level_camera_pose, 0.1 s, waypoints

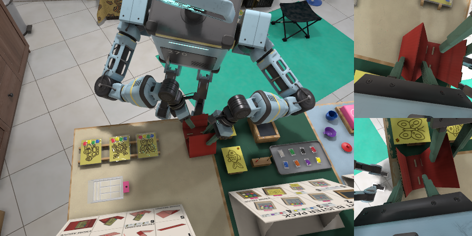R 115 904 541, 49 86 -13, 19 -25 -95, 48. L 188 903 461, -42 89 -17, -19 10 98, 43. Base. Camera 969, 5 85 52, 100 -6 0
R529726385549586487519475405048 L547726365458589483481510598043 B500500500

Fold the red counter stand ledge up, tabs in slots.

L547728366459590485482508598034 B500499500
